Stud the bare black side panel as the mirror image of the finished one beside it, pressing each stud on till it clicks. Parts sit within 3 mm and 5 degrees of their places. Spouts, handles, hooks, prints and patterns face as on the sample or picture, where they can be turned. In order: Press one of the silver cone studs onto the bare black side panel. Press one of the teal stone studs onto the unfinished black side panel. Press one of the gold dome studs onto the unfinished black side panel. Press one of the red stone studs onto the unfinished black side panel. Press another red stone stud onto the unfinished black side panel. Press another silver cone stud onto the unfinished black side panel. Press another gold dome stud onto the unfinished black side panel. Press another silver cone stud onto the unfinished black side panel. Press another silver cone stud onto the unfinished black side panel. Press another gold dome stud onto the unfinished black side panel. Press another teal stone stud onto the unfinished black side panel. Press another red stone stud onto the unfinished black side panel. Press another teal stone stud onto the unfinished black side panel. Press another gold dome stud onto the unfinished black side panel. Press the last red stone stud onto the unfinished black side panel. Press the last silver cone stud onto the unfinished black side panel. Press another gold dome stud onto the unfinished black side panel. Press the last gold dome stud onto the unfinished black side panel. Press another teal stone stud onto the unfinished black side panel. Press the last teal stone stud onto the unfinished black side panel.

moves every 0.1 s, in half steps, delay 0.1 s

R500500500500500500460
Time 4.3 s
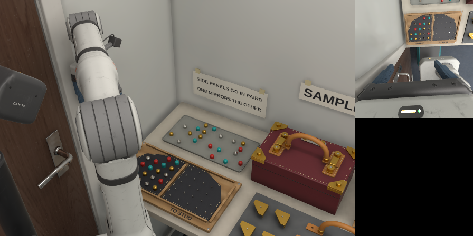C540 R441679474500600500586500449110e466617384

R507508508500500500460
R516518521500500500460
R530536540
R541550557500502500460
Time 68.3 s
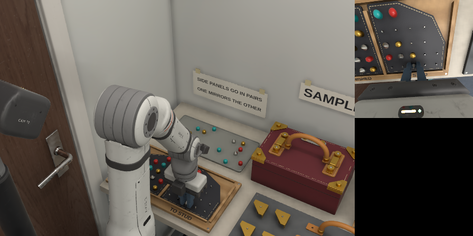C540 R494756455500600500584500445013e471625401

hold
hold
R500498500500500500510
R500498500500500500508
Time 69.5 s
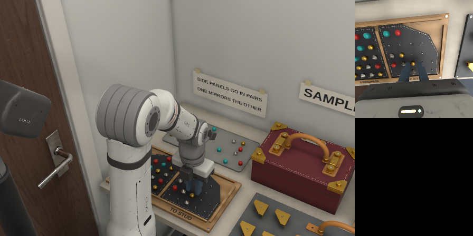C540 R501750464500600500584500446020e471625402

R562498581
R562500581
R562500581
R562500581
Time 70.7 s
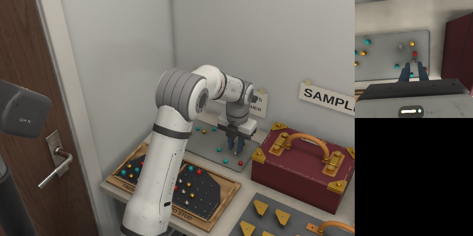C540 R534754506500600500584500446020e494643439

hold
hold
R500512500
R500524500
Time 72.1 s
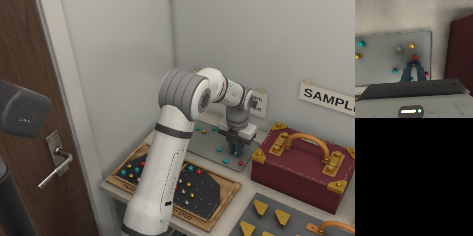C540 R534759506500600500584500446013e496645441

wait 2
R499490498
R499472498
R490454485
R476446460
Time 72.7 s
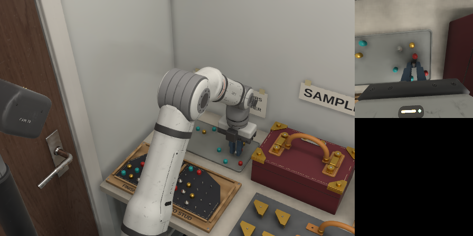C540 R534756506500600500584500446012e495644440

R462454435
R453472419
R448490413
R447498411
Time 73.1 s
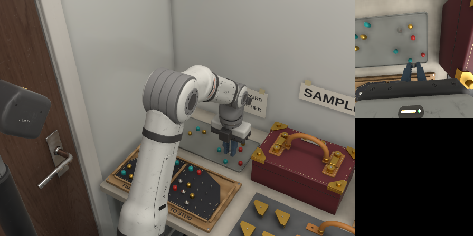C540 R527748494500600501584500446012e488635428

R448502413
R453502419
R462504435
R475506456
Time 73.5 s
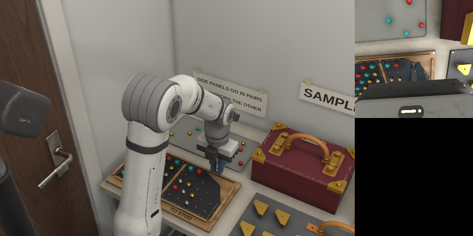C540 R516748476500600501584500446012e480629414

R486506475
hold
hold
hold
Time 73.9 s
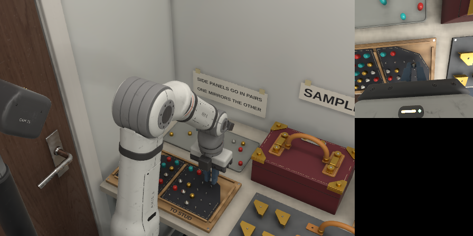C540 R512749470500600500584500446012e477627410

hold
R500514500
R500528500
R500532500
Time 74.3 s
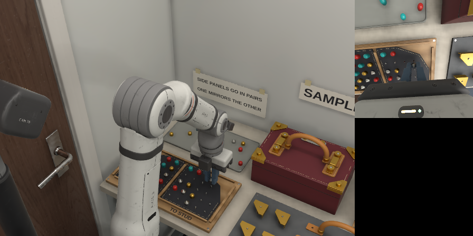C540 R512750470500600500584500446012e478628411

R500526500
R500528500
R500528500
R500510500
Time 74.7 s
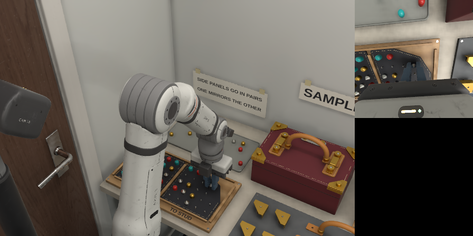C540 R512756470500600500584500446013e480629415

R500502500
R500500500
hold
hold
R500498500500500500510
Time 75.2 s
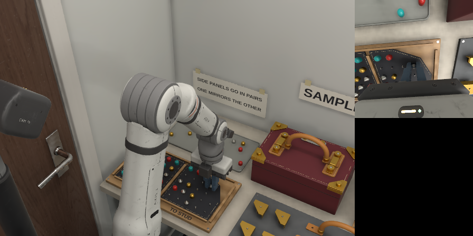C540 R512756470500600500584500446012e480629415

R500498500500500500508
hold
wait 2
R500498500
R501488502
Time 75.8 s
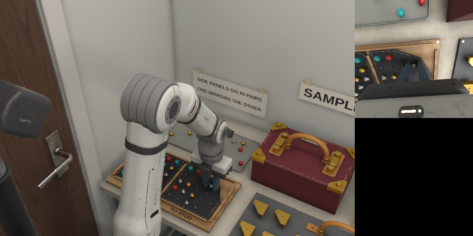C540 R512756470500600500584500446020e480629415

R503472503
R514466522
R532472555
R548486580
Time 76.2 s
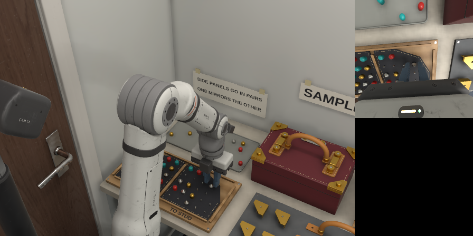C540 R514751472500600500584500446020e479628413

R553494589
R555498590
R555500590
R555500590
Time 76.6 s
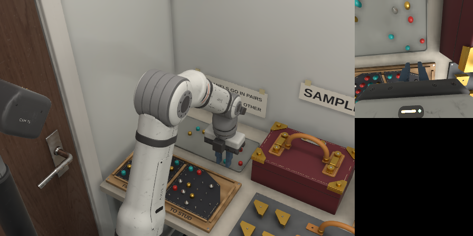C540 R524749489500600500584500446020e487634426

R553500589
R551506586
R547514578
R537518561
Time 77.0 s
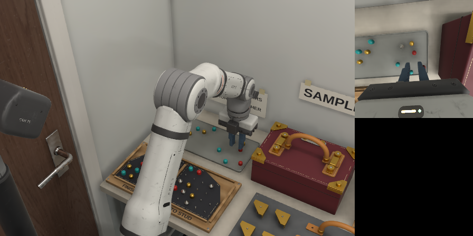C540 R536750508500600500584500446020e495644439

R522522537
R510518518
hold
hold
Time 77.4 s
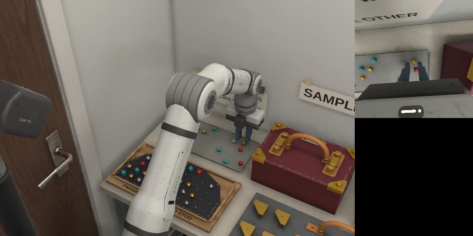C540 R542754517500600500584500446020e499651447

hold
hold
R500512500
R500524500
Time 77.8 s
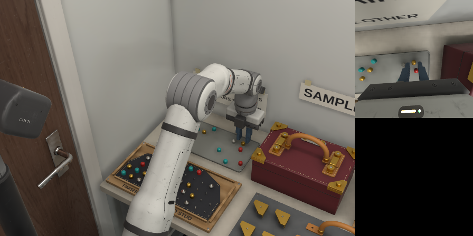C540 R542754517500600500584500446020e499651447

R500526500
R500516500
R499506498
hold
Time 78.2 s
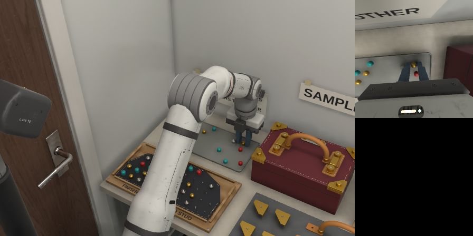C540 R542759517500600500584500446020e500653448

hold
R500500500
R500500500500500500480
hold
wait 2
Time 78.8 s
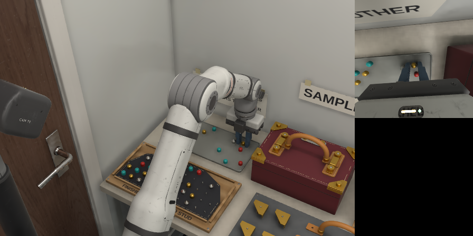C540 R542759517500600500584500446020e500653448

hold
hold
R500496500
R499478498
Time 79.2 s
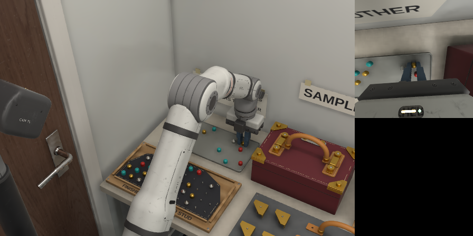C540 R542759517500600500584500446012e500653448

R496458493
R483446465
R469448434
R459466411
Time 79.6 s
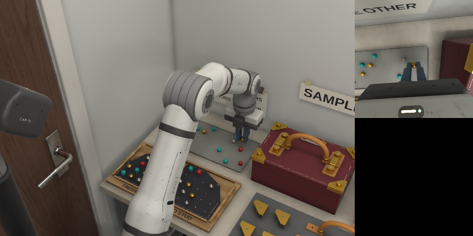C540 R539750513500600500584500446012e498648444

R454486402
R452498399
R452500399
R453500397
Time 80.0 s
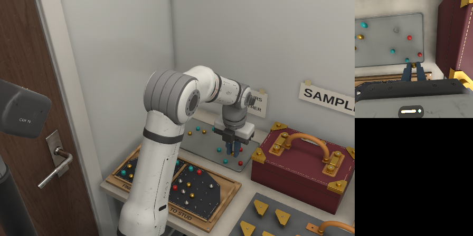C540 R529747492500600501584500446012e490636429

R453500397
R452500399
R452500402
R456502406
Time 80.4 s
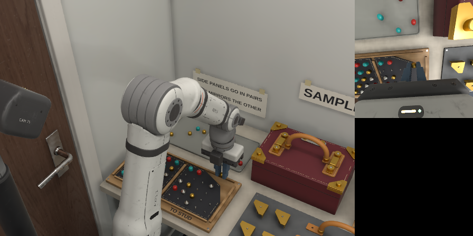C540 R519748471500600501584500446012e481629413

R459502413
R469504434
R479506457
R491506481
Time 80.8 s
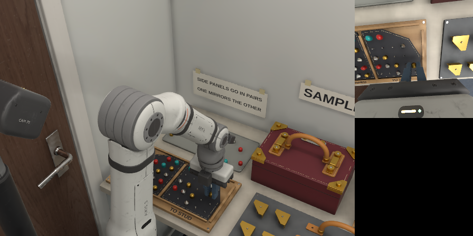C540 R511748455500600501584500446012e473625400

R498502494
hold
hold
R500512500
R500526500
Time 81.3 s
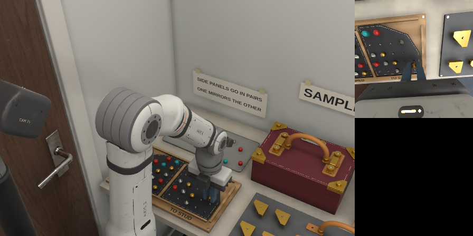C540 R510749453500600500584500446012e472625398

R500532500
R500528500
R499528498
R500526500
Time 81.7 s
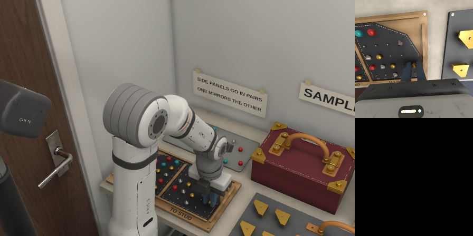C540 R510754453500600500584500446012e475626403

R500512500
R500504500
R500500500
hold
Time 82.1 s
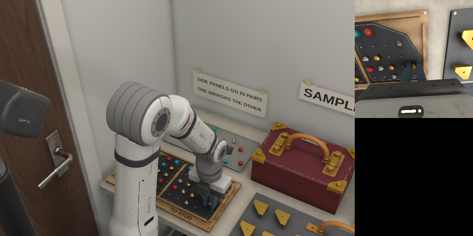C540 R510756453500600500584500446012e476626404

hold
R500498500500500500510
R500496500500500500505
R500494500
R500492500
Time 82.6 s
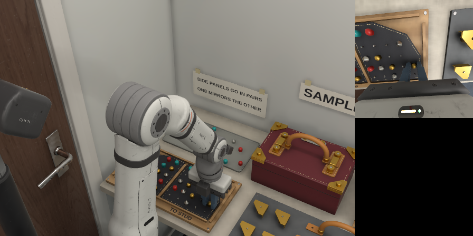C540 R510756453500600500584500446021e476626404

R500486500
R500480500
R500486500
R500494500
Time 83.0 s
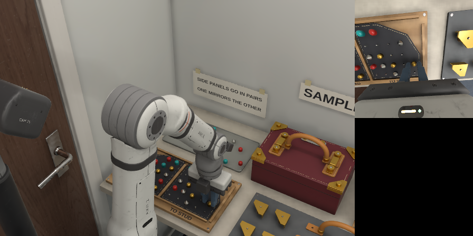C540 R510752453500600500584500446017e474625401

hold
hold
R500502500500500500483
R500506500
R500508500
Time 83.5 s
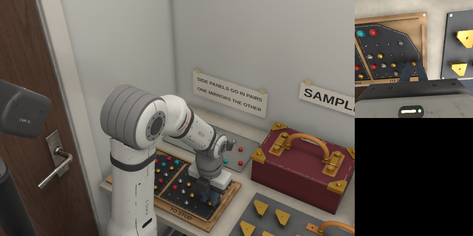C540 R510752453500600500584500446017e474625401

R500510500
R500518500
R500528500
R500526500
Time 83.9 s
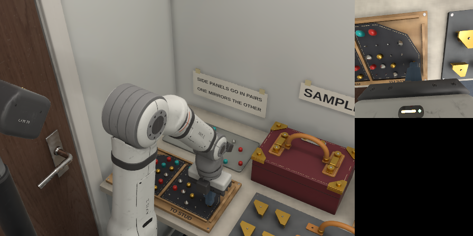C540 R510753453500600500584500446000e475625402

R500522500
R500508500
R500494500
R500490500
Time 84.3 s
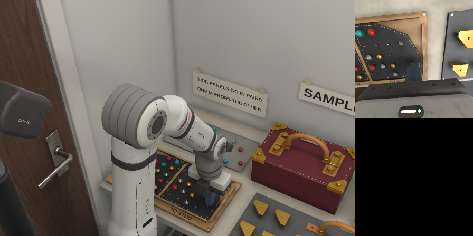C540 R510753453500600500584500446000e474625402

hold
hold
hold
R505490515500500500520
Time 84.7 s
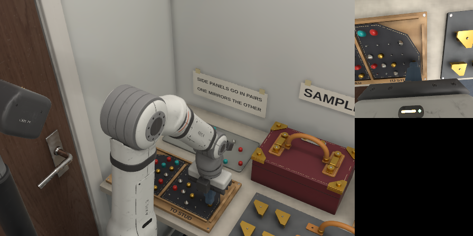C540 R510752453500600500584500446000e474625401

R512484532
R520486560
R527492583
R531496597
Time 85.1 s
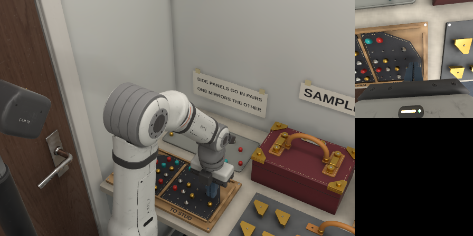C540 R513750460500600500584500446007e476626404

R531500600
R531502600
R531504597
R531508590
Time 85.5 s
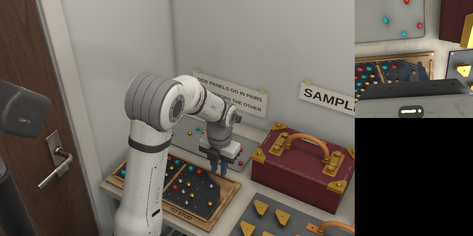C540 R520749481500600500584500446020e483631419

R526516578
R517520554
R509522529
R504512510
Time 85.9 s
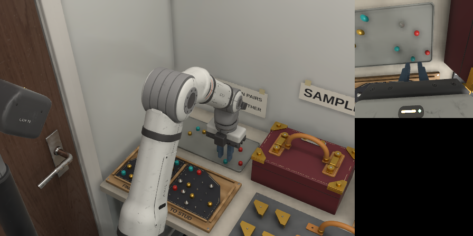C540 R525752497500600499584500446020e489637432

hold
R500500500
hold
R500502500
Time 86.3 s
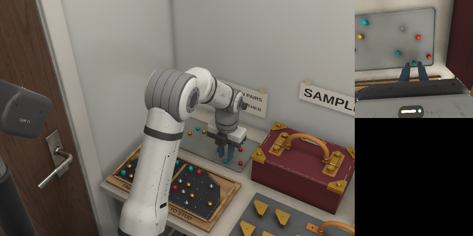C540 R526754498500600500584500446020e490638433

R500512500
R500524500
R500524500
R500516500
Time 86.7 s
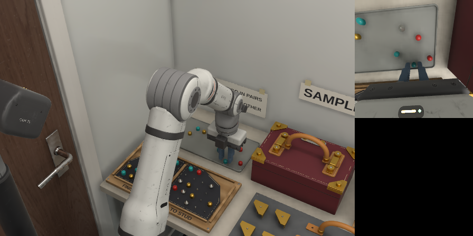C540 R526758498500600500584500446020e490639435

R499506498
hold
hold
R500500500500500500480
hold
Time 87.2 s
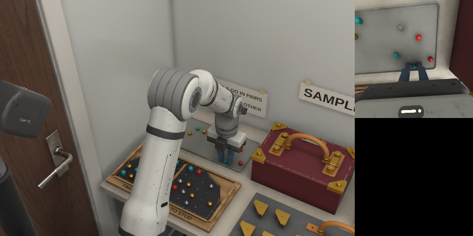C540 R526759498500600500584500446020e491640436

hold
hold
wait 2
R500496500
R499480498
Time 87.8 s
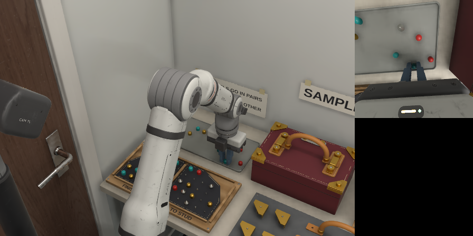C540 R526759498500600500584500446013e491640436

R496460493
R484448466
R470448438
R458464418
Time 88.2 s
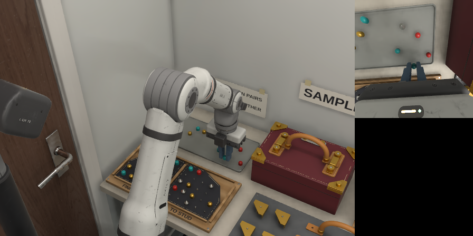C540 R524752496500600500584500446013e488637431

R451484407
R450498403
R452500402
R454502407
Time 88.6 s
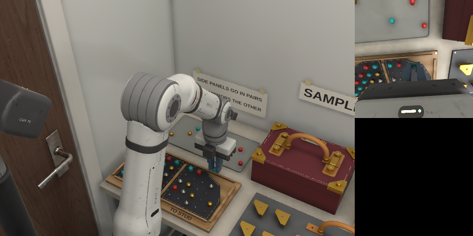C540 R514747477500600501584500446013e479629414

R458504418
R469506440
R480506462
R493504482
